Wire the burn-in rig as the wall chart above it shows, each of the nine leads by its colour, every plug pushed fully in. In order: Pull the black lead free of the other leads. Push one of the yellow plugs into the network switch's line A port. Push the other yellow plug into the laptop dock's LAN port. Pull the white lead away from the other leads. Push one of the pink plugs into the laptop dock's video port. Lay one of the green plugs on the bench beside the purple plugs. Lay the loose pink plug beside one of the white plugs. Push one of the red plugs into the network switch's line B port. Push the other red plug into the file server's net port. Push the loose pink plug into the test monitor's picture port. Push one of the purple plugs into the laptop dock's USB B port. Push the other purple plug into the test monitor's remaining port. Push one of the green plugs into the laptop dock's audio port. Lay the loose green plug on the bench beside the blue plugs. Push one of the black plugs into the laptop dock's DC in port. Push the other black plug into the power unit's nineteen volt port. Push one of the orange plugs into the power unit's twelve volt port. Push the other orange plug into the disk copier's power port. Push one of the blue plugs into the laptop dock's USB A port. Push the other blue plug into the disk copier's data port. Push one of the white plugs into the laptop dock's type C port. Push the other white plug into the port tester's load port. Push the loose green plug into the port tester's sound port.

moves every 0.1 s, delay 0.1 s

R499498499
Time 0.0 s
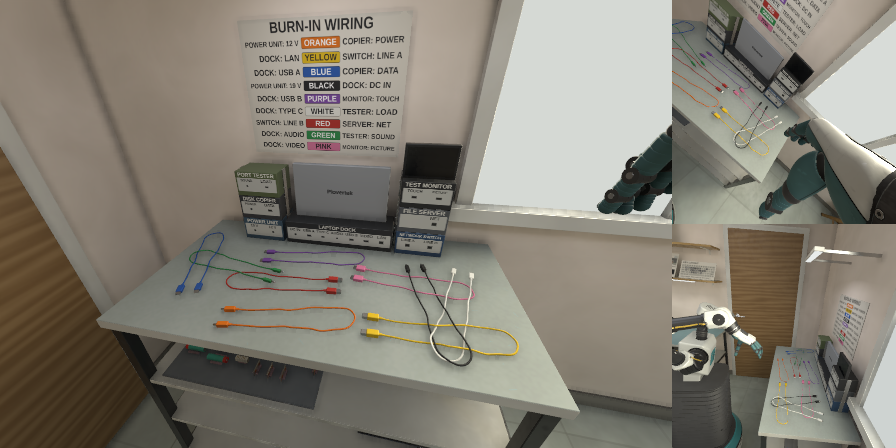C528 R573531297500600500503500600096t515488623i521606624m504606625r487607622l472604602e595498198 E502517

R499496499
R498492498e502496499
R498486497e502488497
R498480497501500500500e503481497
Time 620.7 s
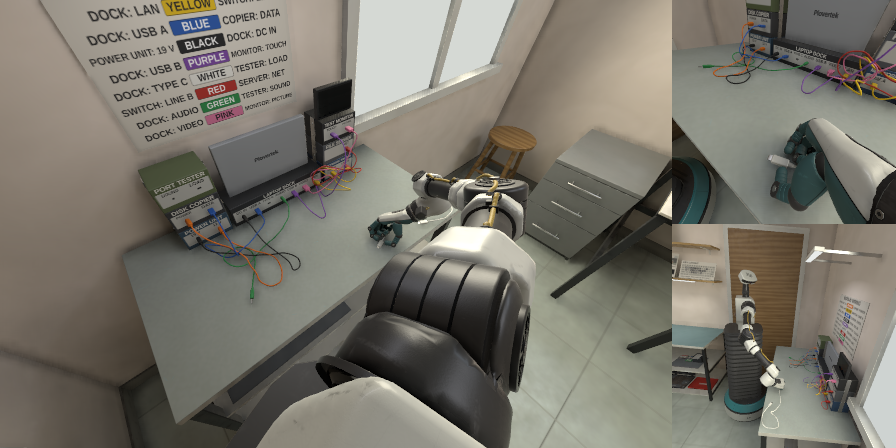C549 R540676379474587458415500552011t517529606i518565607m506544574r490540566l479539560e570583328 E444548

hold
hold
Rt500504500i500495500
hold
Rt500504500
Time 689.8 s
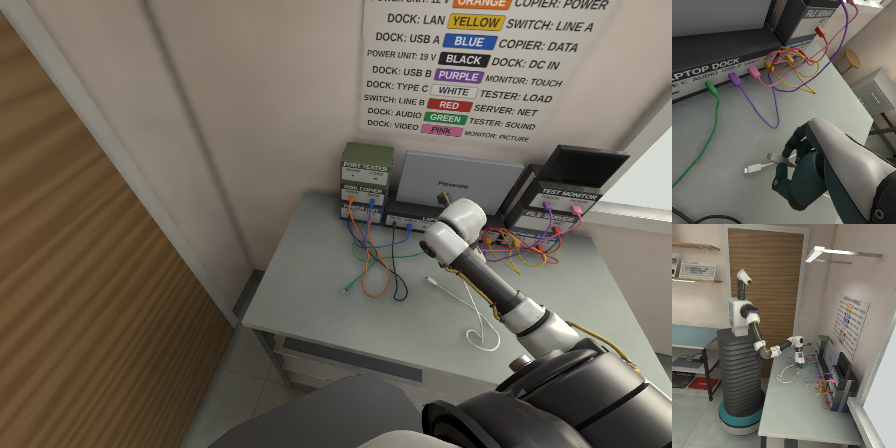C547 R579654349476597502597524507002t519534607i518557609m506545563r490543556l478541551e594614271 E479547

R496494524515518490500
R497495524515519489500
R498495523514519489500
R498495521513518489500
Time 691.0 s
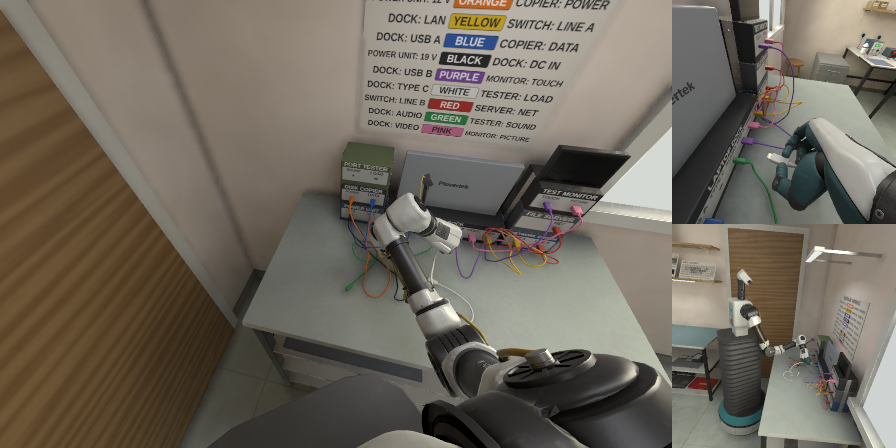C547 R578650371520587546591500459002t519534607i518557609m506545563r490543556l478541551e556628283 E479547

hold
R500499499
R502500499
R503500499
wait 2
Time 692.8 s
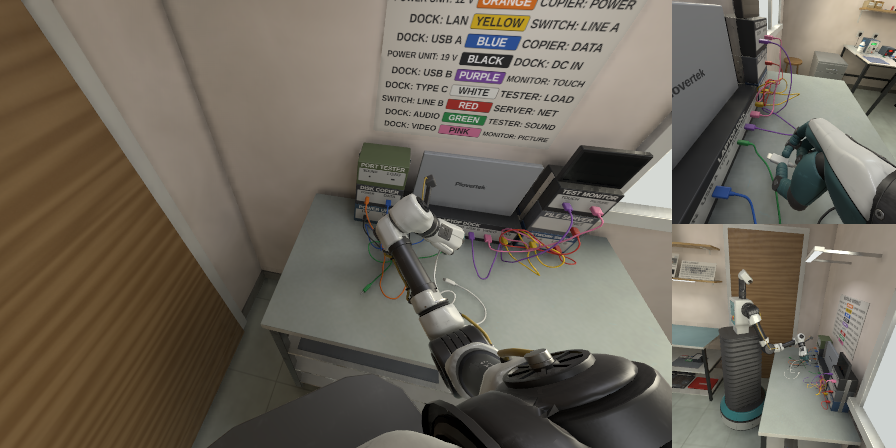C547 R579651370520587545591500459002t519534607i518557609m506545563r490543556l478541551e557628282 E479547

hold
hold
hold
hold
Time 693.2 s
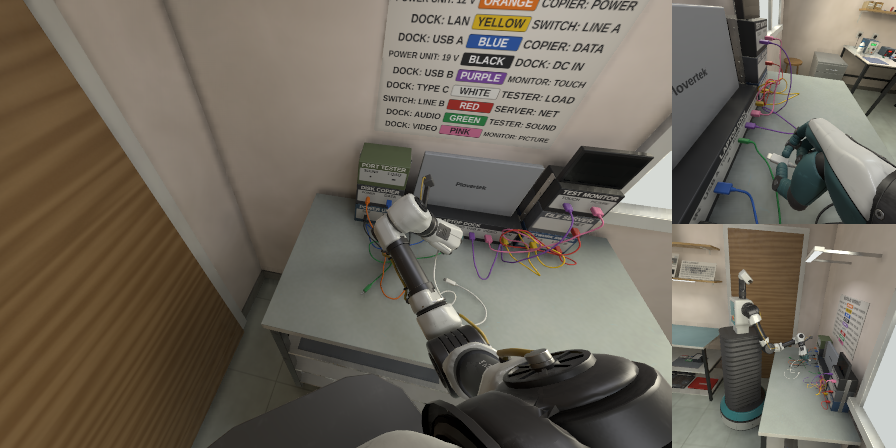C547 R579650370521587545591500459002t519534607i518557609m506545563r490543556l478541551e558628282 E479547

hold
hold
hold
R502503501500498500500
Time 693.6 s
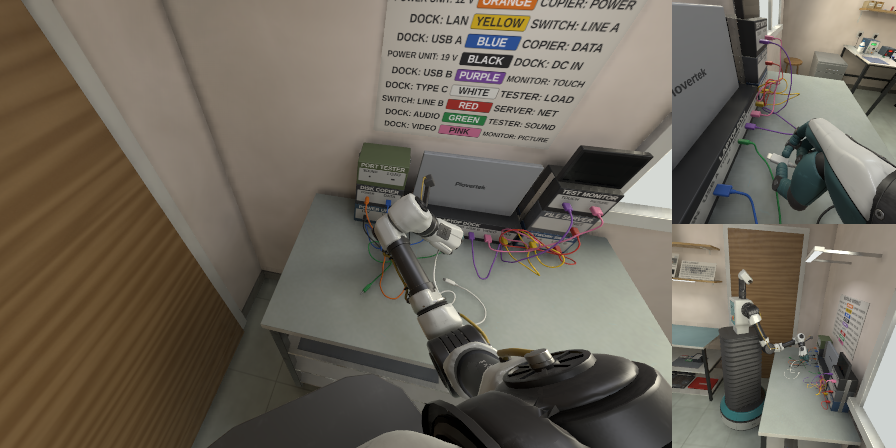C547 R579650371521587545591500459002t519534607i518557609m506545563r490543556l478541551e557628283 E479547

R506510504499496499500
R511517507499494499500
R514522512499493499500
R514524520499492499500
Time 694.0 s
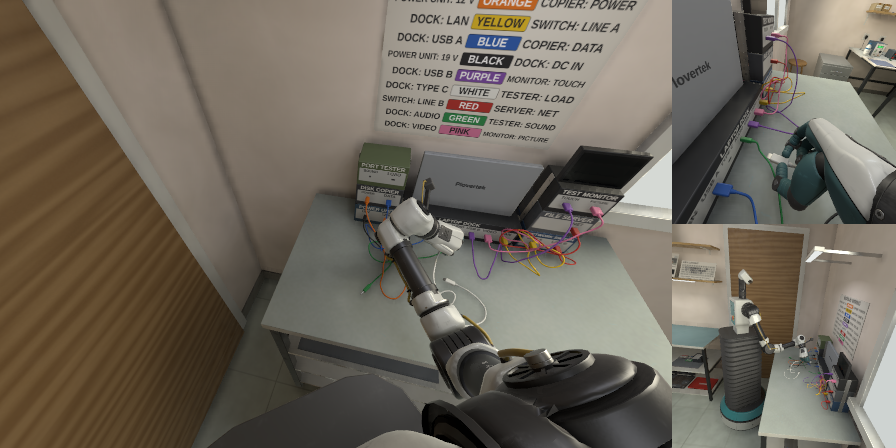C547 R582655372519587545593499463002t519534607i518557609m506545563r490543556l478541551e559628282 E479547

R511522526499492498500
R508519526499493498500
R505514523500495499500
R503509516500496500500
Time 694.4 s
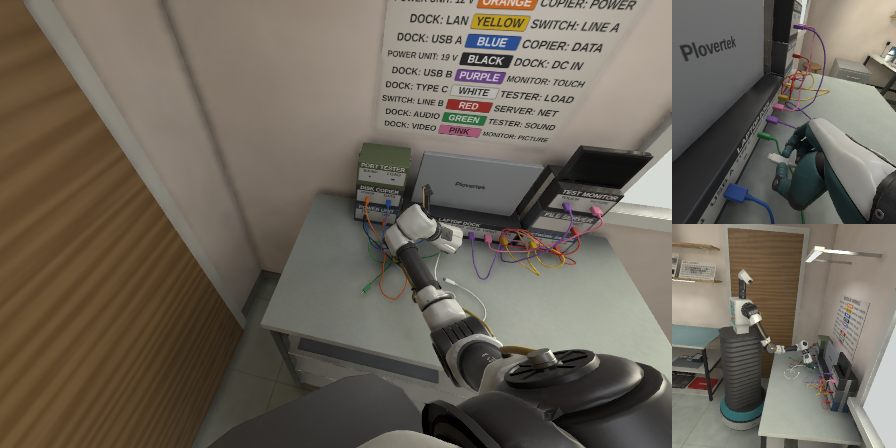C547 R587665382516588545596496474002t519534607i518557609m506545563r490543556l478541551e558626287 E479547

R502505510
R501502503
R499499500501499500500
R499498499
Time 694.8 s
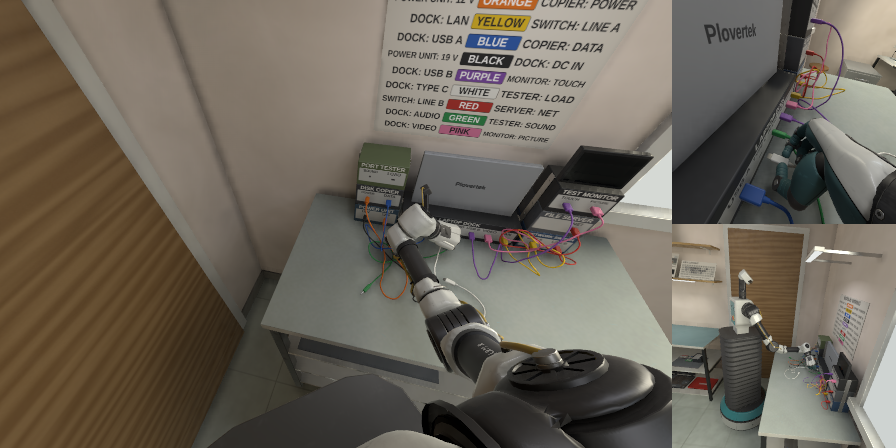C547 R588669387514588546597496477002t519534607i518557609m506545563r490543556l478541551e557624291 E479547

hold
hold
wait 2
R499497499
hold
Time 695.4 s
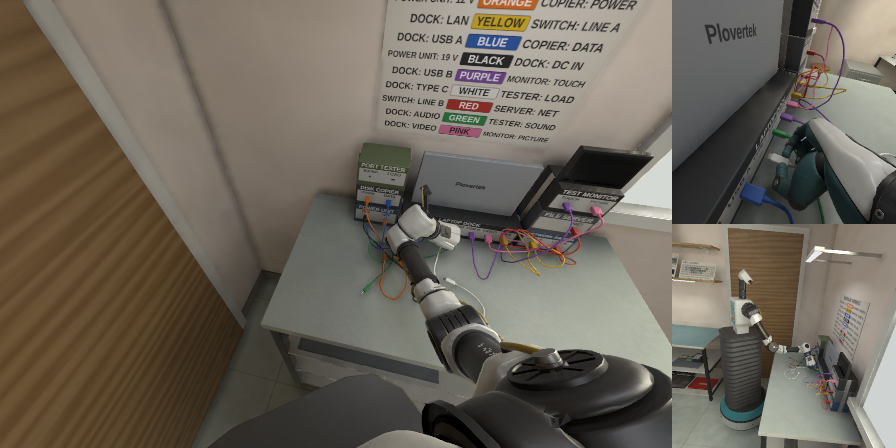C547 R588669388514588546597496478002t519534607i518557609m506545563r490543556l478541551e557624290 E479547

hold
hold
R499499502
R499500505500501500500
R499499505
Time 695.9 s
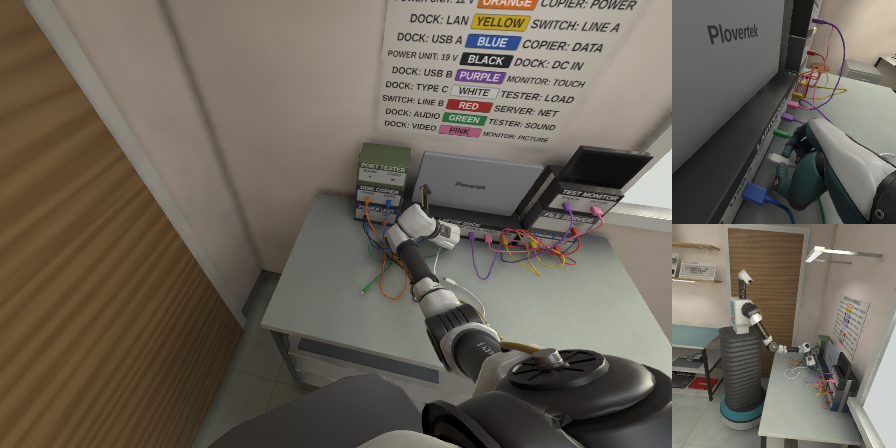C547 R588669388514588546597496478002t519534607i518557609m506545563r490543556l478541551e557624291 E479547

R500498504
R501498504
R501498503
R500498502
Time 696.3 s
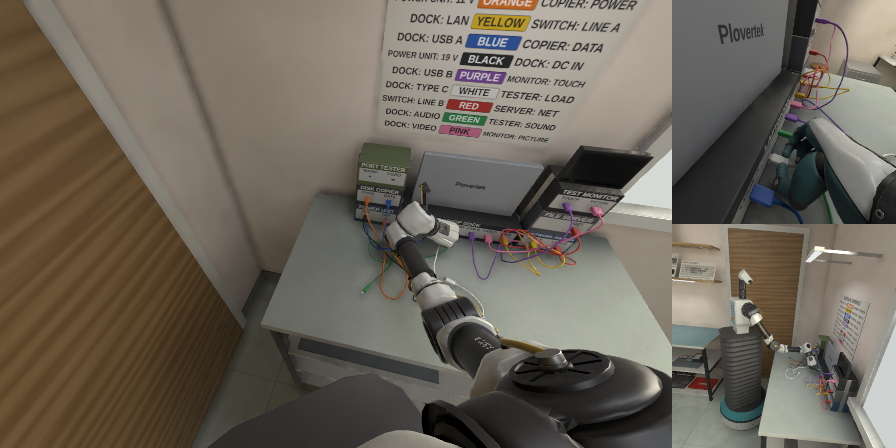C547 R588669390514588546597496477002t518534607i518557609m506545563r490543556l478541551e555622294 E479547

R500497502
hold
hold
R500497503
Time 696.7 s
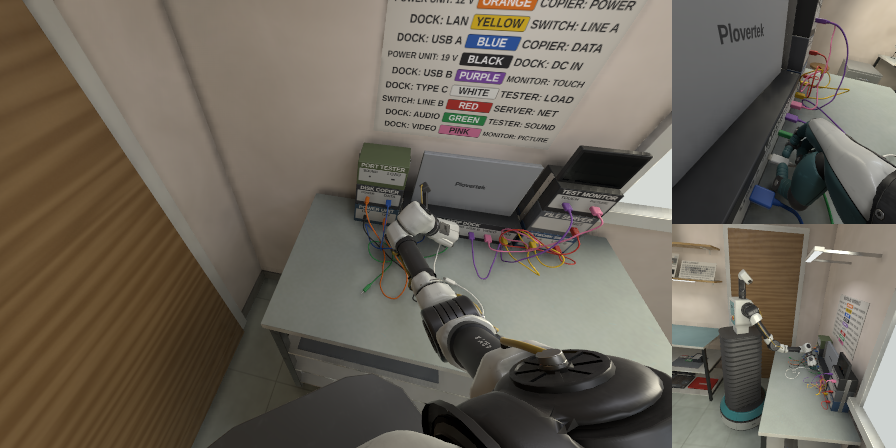C547 R589669391514588546597496477002t518534607i518558609m506545563r490543556l478541551e555622294 E479547

R501496506500501500500
R501496508
R500496510
R500496512
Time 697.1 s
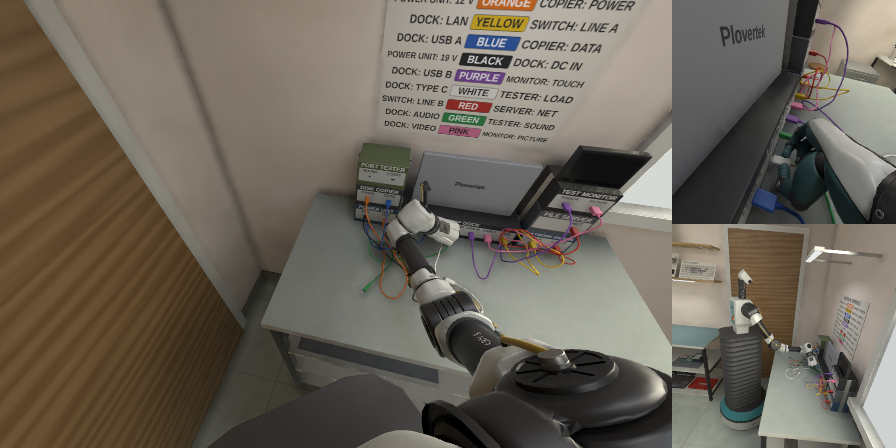C547 R589669392515588545597496476002t515535606i518558609m506545563r490543556l478541551e554621297 E479547

R500496513
hold
hold
R498497506t508521487i505478483
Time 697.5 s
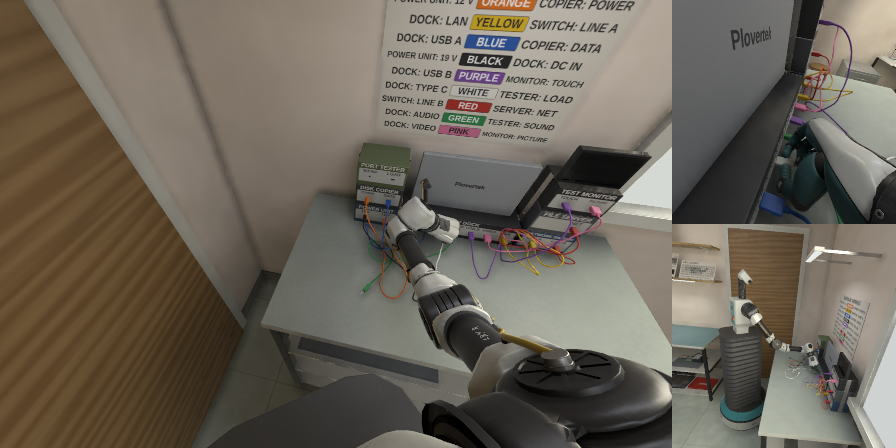C547 R590669394515588545597496476001t513535606i518558609m506545563r490543556l478541551e553619299 E479547

hold
hold
hold
hold
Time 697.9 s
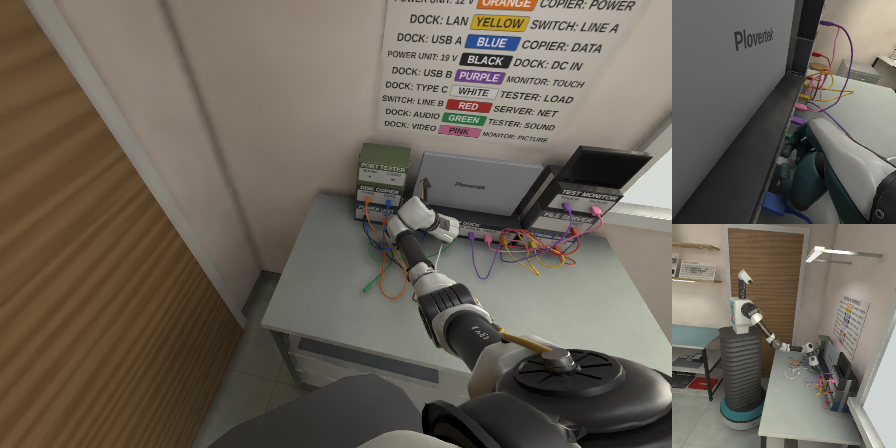C547 R590669395515588545597496476001t515535606i518558609m506545563r490543556l478541551e553619299 E479547

hold
hold
hold
hold
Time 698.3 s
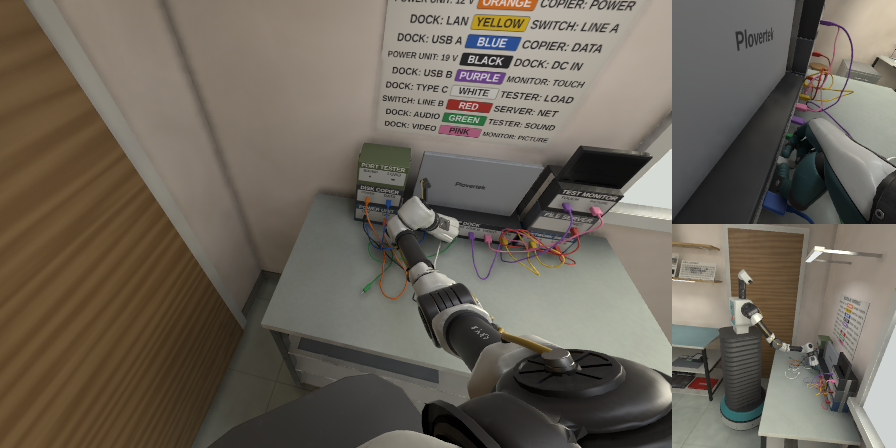C547 R590669395515588545597496476001t516535606i518558609m506545563r490543556l478541551e553619299 E479547

R499498500t504513493i503486491
R500498497500500500500t501502499i501497499
R500498496t500498500i500502500
Rt500496500i500504500
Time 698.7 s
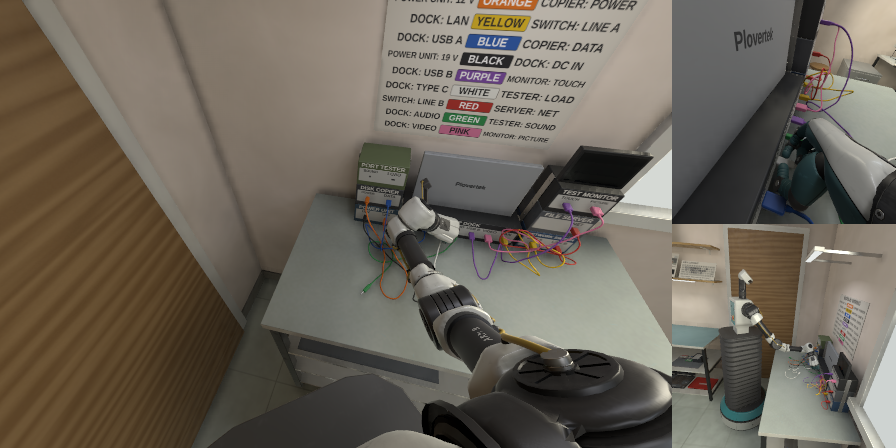C547 R590668394515588545597496476002t517534606i518558609m506545563r490543556l478541551e554619298 E479547

R499497497t499495501i499505500
R499496497
R498492497t499497500i500502500
R498488496t499498499
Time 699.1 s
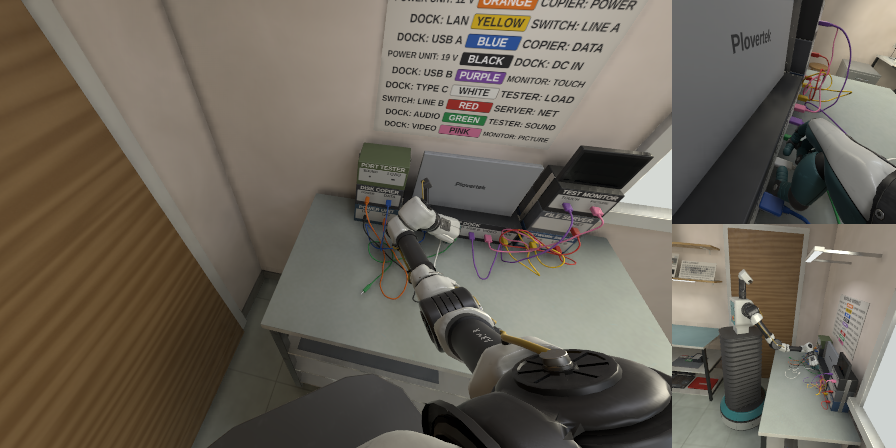C547 R590668393515588545597496476009t516530607i518562609m506545563r490543556l478541551e554620297 E479547

R497483494t500501499i500502499m500499503r500499502l500499501
R497480491t501500500i500503499m500500506r500497503l501498505
R496481485502498499500i499502499m500500506r500498506l500499504
R495486477503495499500m500500506r500499504l500499503
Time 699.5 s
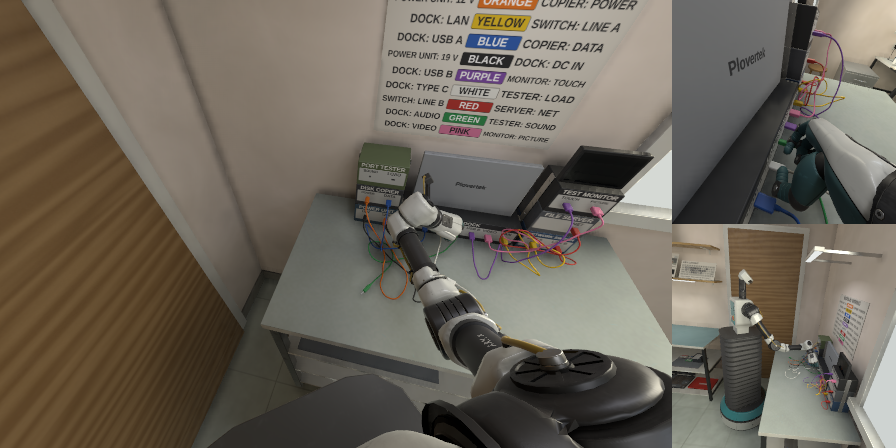C547 R589661391515588546597496476010t517529606i518565608m506544567r490541558l478540554e556621295 E479547

R492490466505491499500m500499505l501499504
R489492459507488500500r500500502l501499504
R489496462509483501500m500500502r500500502
R491499471510479502500r500500502
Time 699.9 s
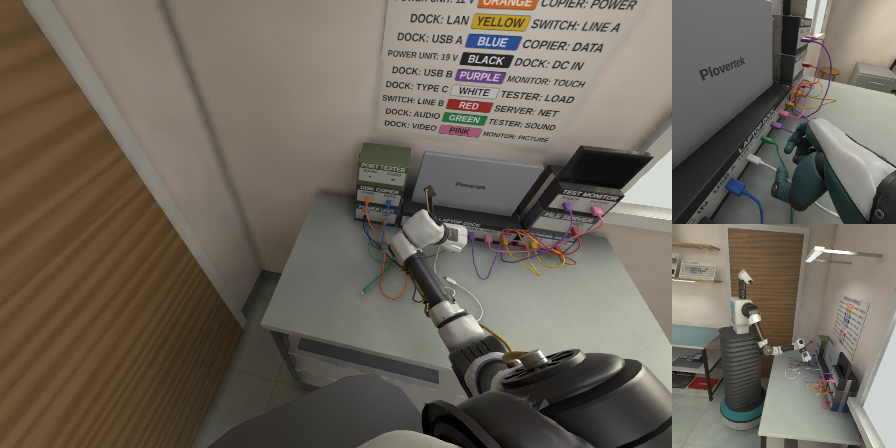C547 R585658377508584554599497490010t517529606i517566608m506543573r490540563l479539558e566628277 E479547

R493502482511477503500r500500502l500500501
R493504491510478503500m500500501r500500502
R494504497509481503500r500500502
R494503499507484503500
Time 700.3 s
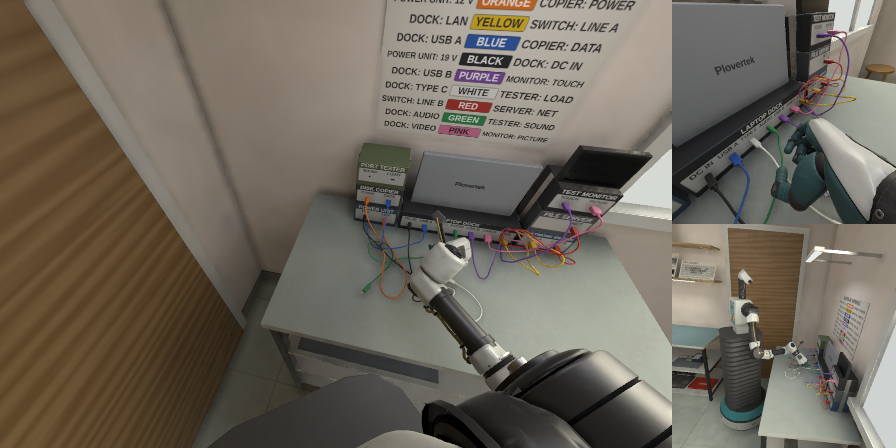C547 R581659371486575565598499521011t517529606i517566608m506543574r490540565l479539559e582626258 E479547

R495502500505489502500
R496501499503493501500
R498500499501496500500
R499499500
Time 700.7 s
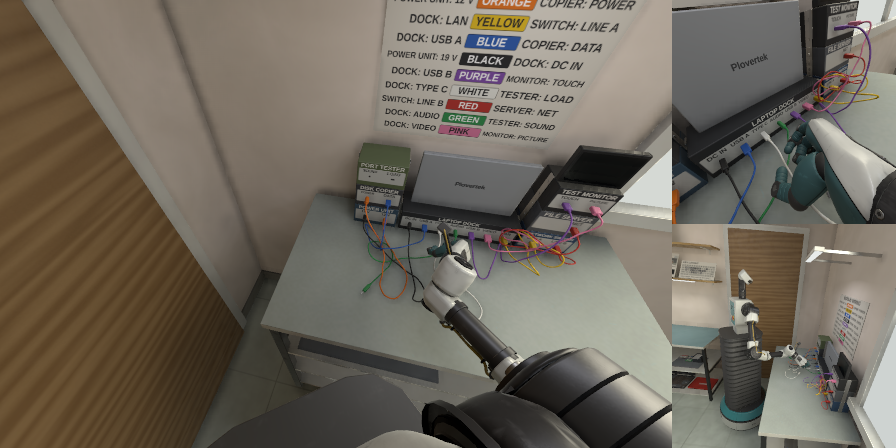C547 R579660370475570567594500535011t517529606i517566608m506543574r490540566l479539559e589622253 E479547

hold
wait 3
R499499501
hold
R499499501
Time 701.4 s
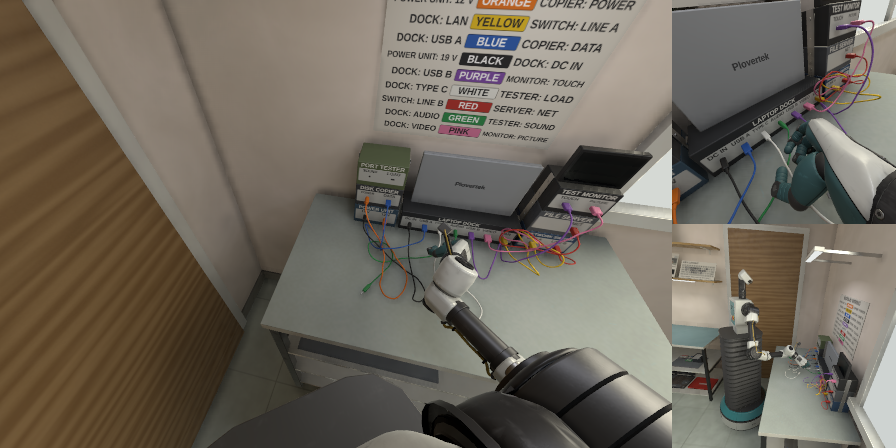C547 R579660371474570567593500536011t517529606i517566608m506543574r490540566l479539559e590621253 E479547

hold
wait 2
B497503500
B488509500
B478516501
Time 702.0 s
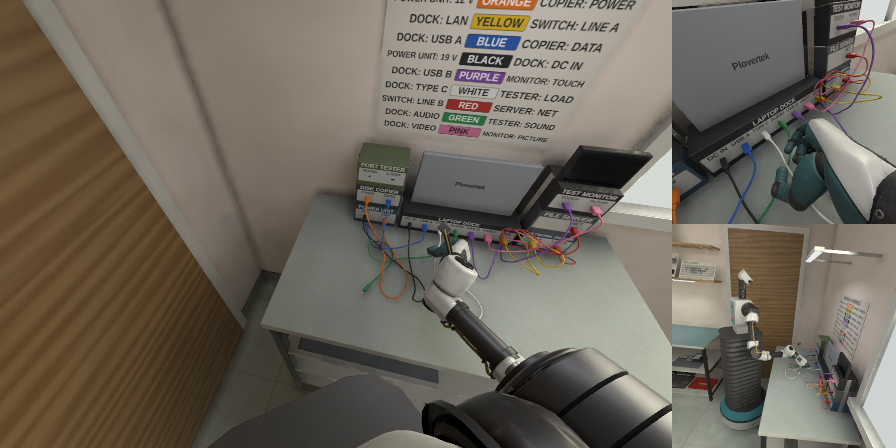C547 R579660371474570567593500536011t517529606i517566608m506543574r490540566l479539559e590621252 E479547

R498495495501500500500 B474518501
B479515501
hold
hold
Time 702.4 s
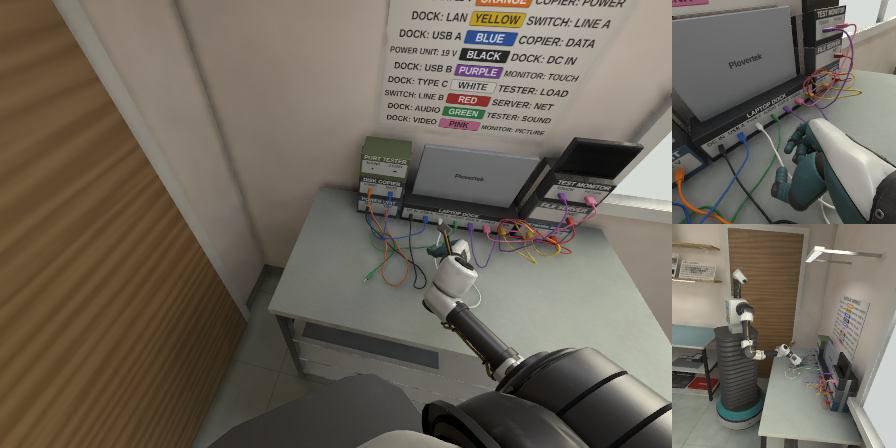C547 R579659371474569567593499536011t517529606i517566608m506543574r490540566l479539559e590621254 E479547

hold
hold
hold
hold
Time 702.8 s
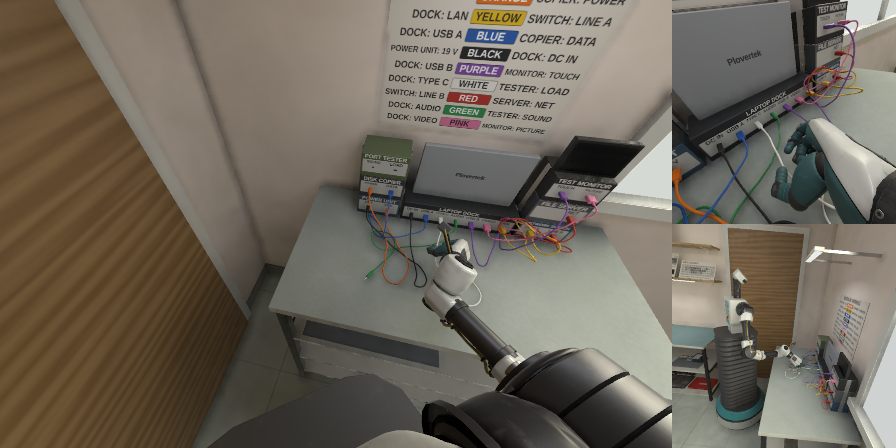C548 R579661371474570567593500536011t517529606i517566608m506543574r490540566l479539559e589621252 E479547

hold
hold
hold
hold
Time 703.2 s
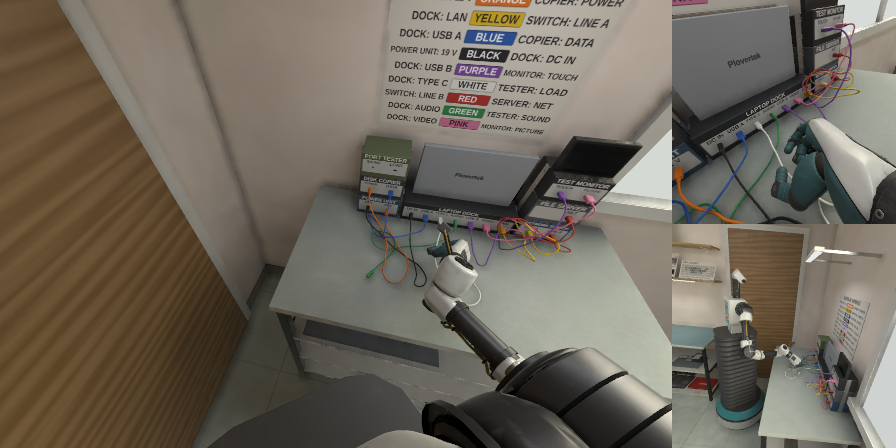C547 R579660371474570567593500536011t517529606i517566608m506543574r490540566l479539559e590621253 E479547

R500499500
R504498496499498498500
R509498492497495497500
R516498487494491495500
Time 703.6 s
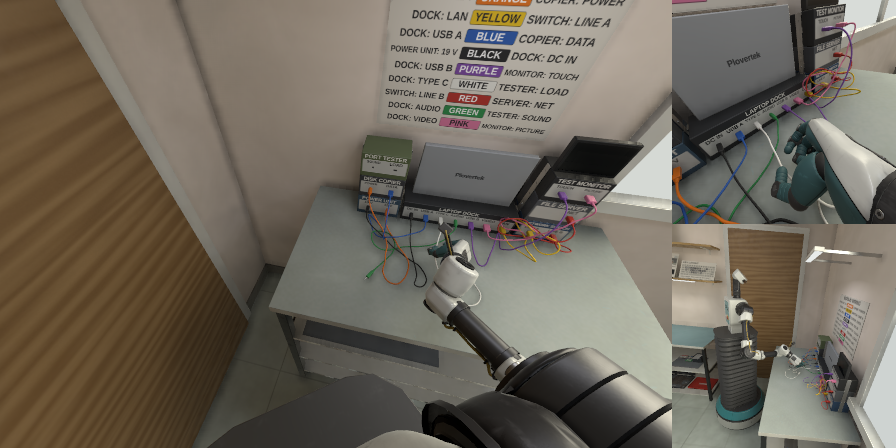C547 R580660370474570566593499537011t517529606i517566608m506543574r490540566l479539559e591620252 E479547

R523498484492488493500
R527502481489485491500
R526508481488484491500
R520515486489485494500
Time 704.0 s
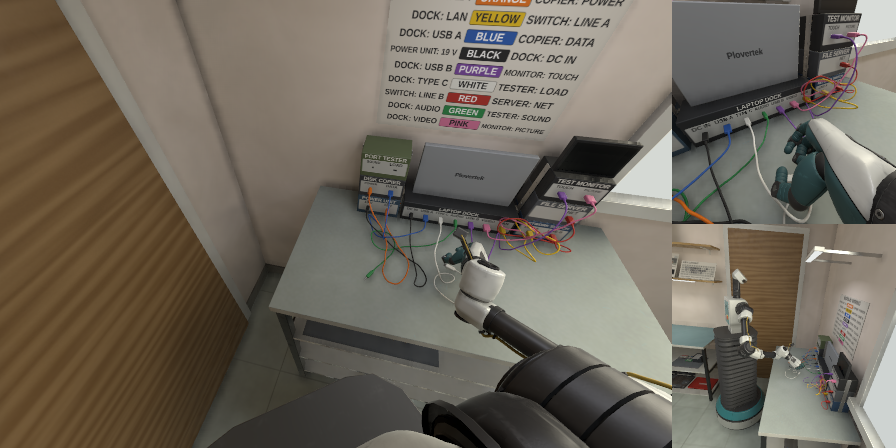C547 R589661363472580553585496552011t517529606i517566608m506543574r490540566l479539559e609602253 E479547

R513519492491486498500
R505516498495489500500
R501510501498493501500
R499504501
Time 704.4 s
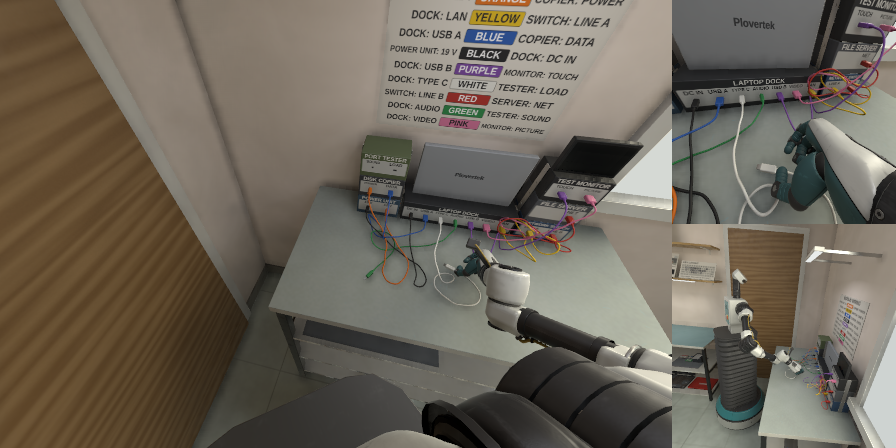C547 R595668359467587537574499567011t517529606i517566608m506543574r490540566l479539559e615591255 E479547

R499501500500499500500
hold
hold
R493504505499494500500
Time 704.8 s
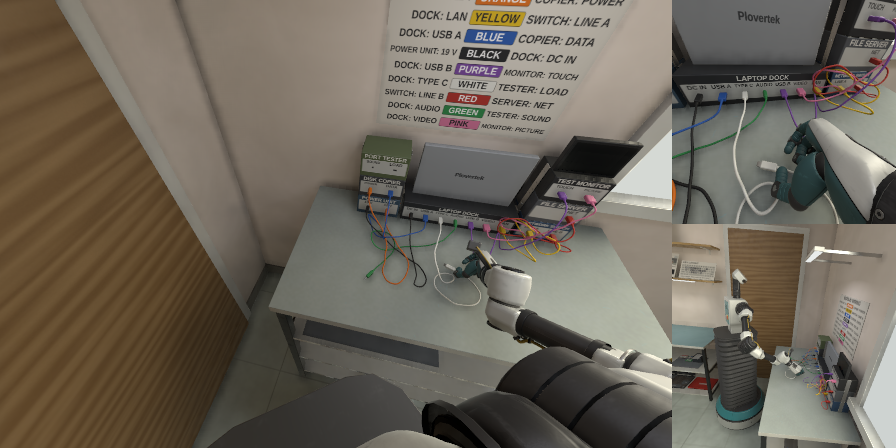C547 R595670359465587535571500571011t517529606i517566608m506543574r490540566l479539559e614594255 E479547

R488510509499488500500
R490512508500490500500
R494510504
R497508501500499500500
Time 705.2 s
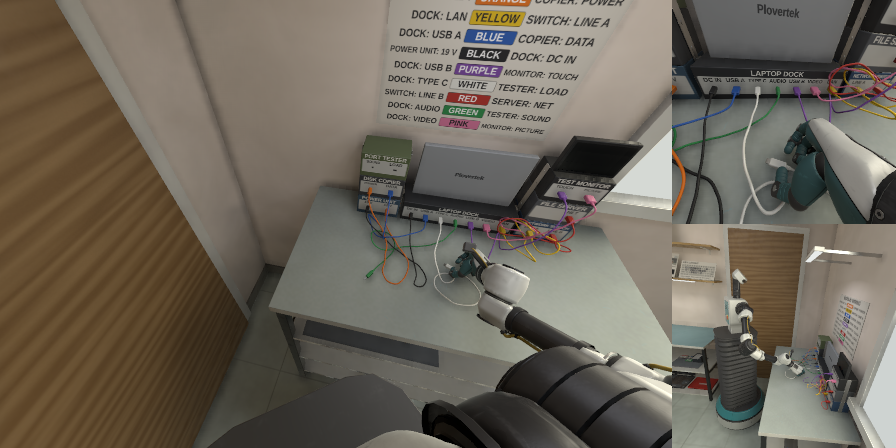C547 R592674361461587530562501578011t517529606i517566608m506543574r490540566l479539559e609601254 E479547

R499505499
R499502499
R499500500
hold
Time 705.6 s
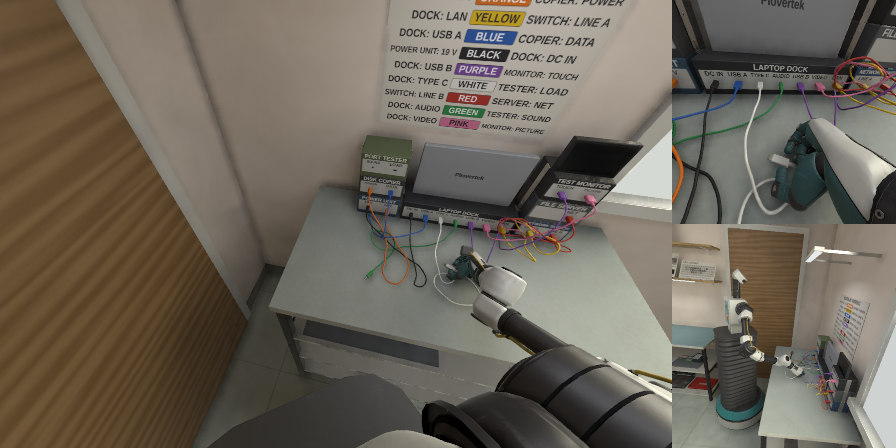C547 R591677362460587530561501579011t517529606i517566608m506543574r490540566l479539559e607605254 E479547

hold
Rt501505500i501495500
hold
Rt500504500i500495500
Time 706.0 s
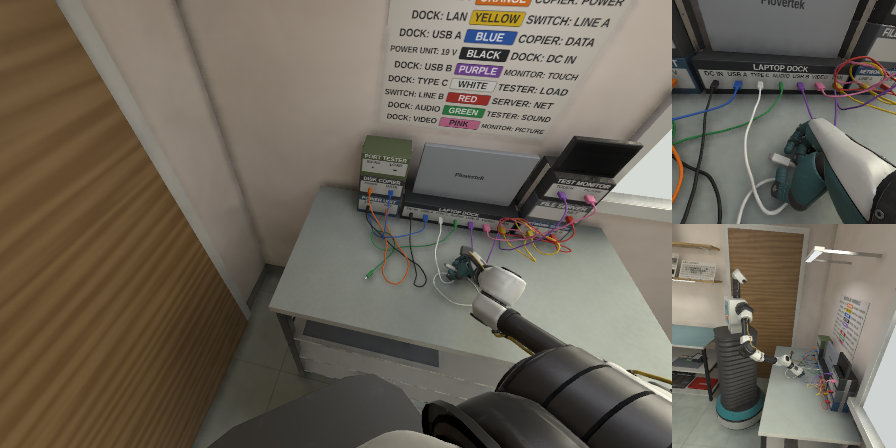C547 R591677362460587530561501579009t517530606i518565608m506543574r490540566l479539559e606605254 E479547

Ri500495500
Rt500501500i501495500
Rt500502500i500499500
Rt500503498i501495497m500500499
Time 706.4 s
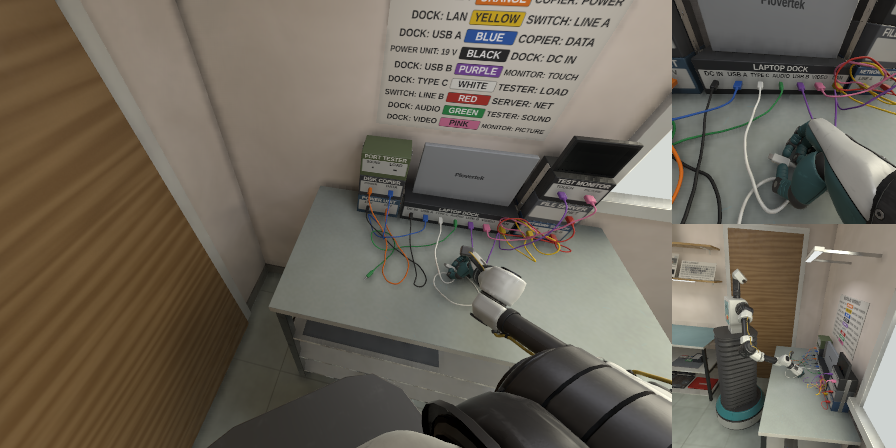C547 R591677362460587530561501579003t518533607i518559608m506543574r490540566l479539559e606605254 E479547

Rt501512494i502487493m500500497r500500498l500501498
Rt502518489i504481488r500500497l501500497
Rt503521487i505480486m500500497r500500497l501501497
Ri505479486m500500497r500500497l501501497
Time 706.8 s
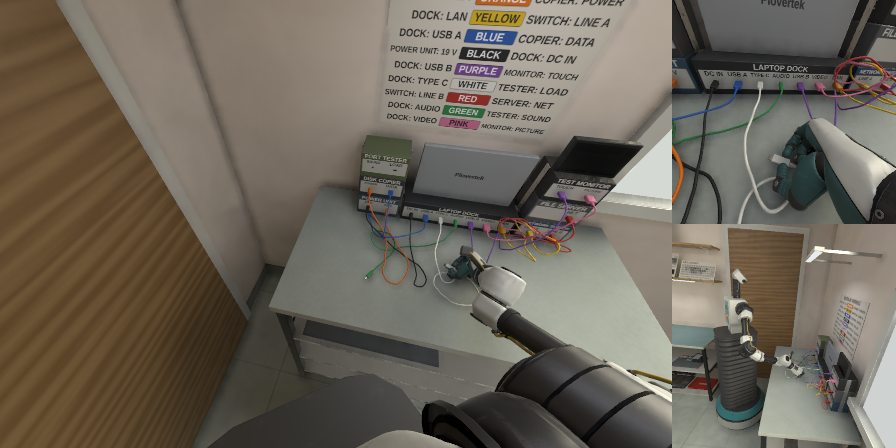C547 R591677362460587530561501579002t518534606i518557608m506543572r490540564l479539558e606605254 E479547

Rm500500497r500500497
Rt503522486i505479485m500500497r500500497l500500498
R499497500m500500497r500500497l500500498
R499495500
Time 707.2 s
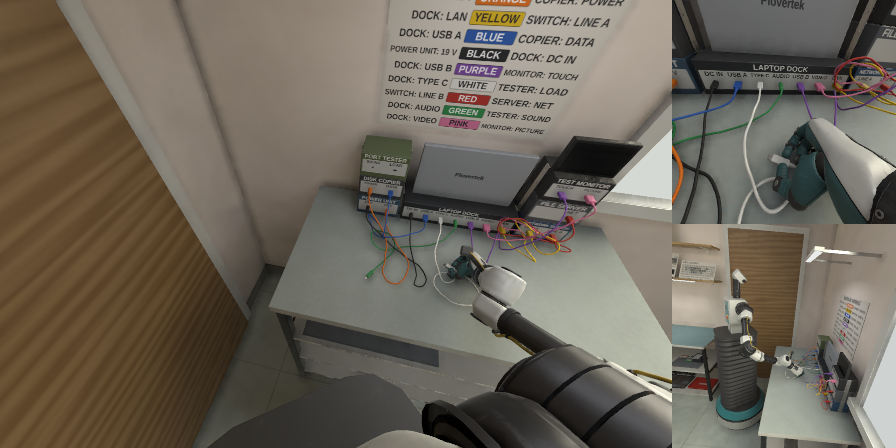C547 R591677362460587530561501579002t518534607i518557609m506543568r490540560l479540555e607605254 E479547

R499492500m500500497r500501497l500501498
R499491499
R499493500
Rm500501498r499501499l500501499
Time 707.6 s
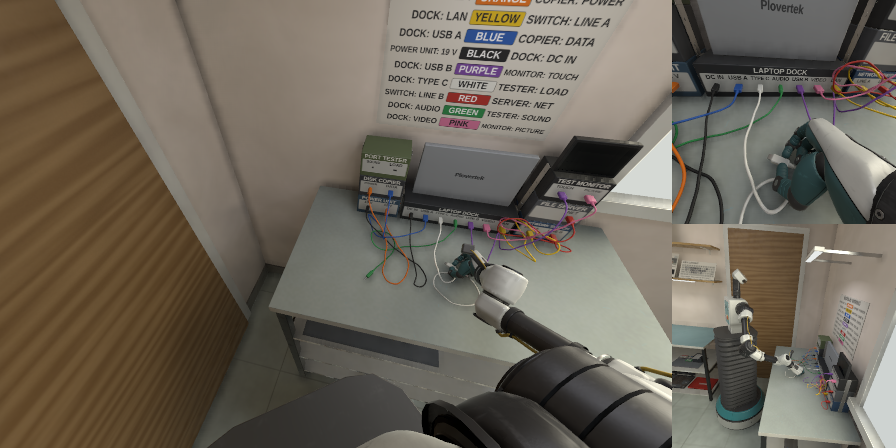C547 R591674362460587530561501579001t518534607i518557609m507544565r490541557l479541552e609602254 E479547

hold
hold
R497492500500502499500
R495484502500505498500
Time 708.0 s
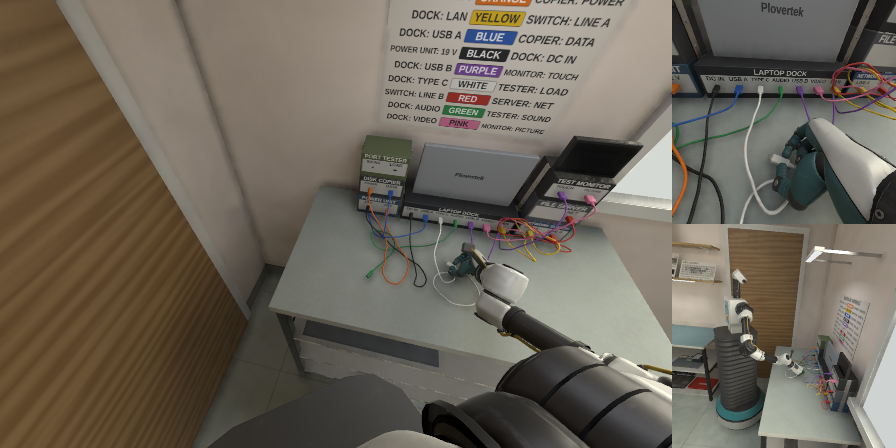C547 R591674362461587530562501579002t518534607i518557609m507545563r490542556l478542551e609601254 E479547

R491474505500509497500
R486467508500513496500
R478461513501517497500
R472460518503519498500
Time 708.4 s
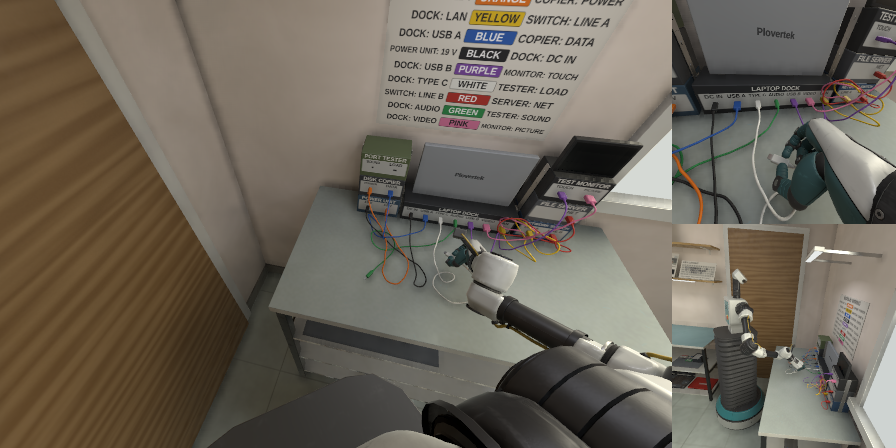C547 R587663365470588536573497568002t518534607i518557609m507545563r490542556l478542551e611598257 E479547

R468461521503519499500
R465463523503519500500
R462464525502519500500
R461466526501519501500
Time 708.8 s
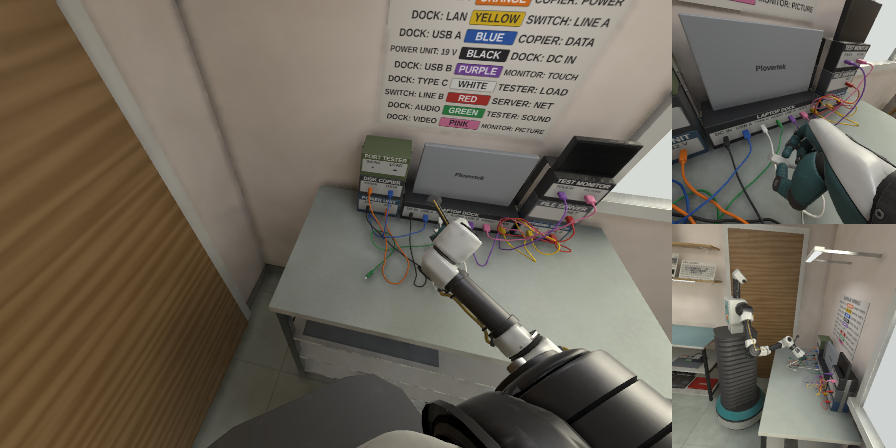C547 R575647374482586547589494545002t518534607i518557609m507545563r490542556l478542551e593617263 E479547

R461467527500519501500
R461469528500519501500
R462470530500520500500
R463471531499520500500
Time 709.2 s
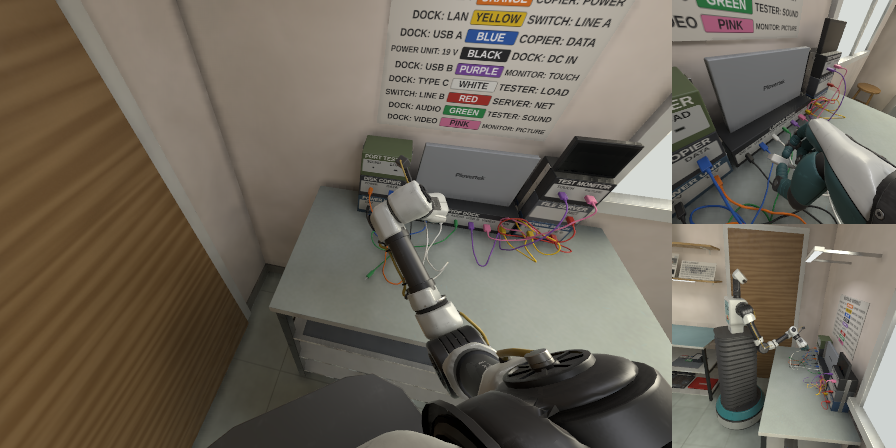C547 R560633385494586550598496518002t518534607i518557609m507545563r490542556l478542551e557628282 E479547

R467475534499519500500
R472480536499518500500
R480489534499515500500
R487497531499513500500
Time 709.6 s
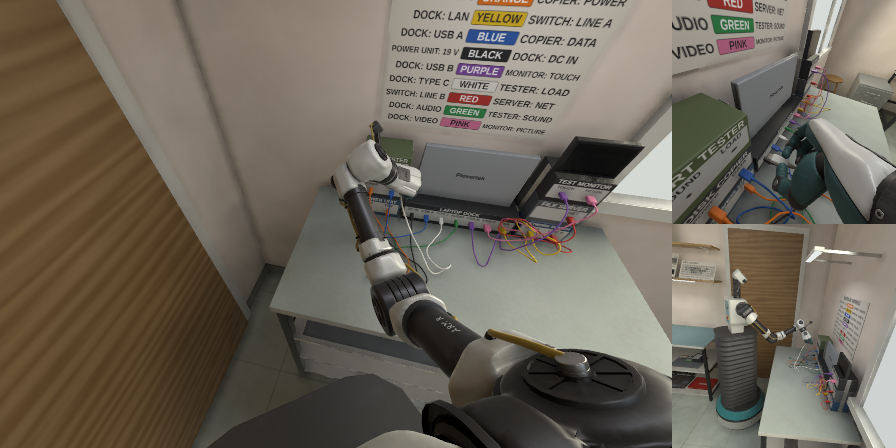C547 R548624400508587548599496491002t518534607i518557609m507545563r490542556l478542551e532616303 E479547

R494503523500510500500
R498504515500506500500
R499503506500503500500
hold
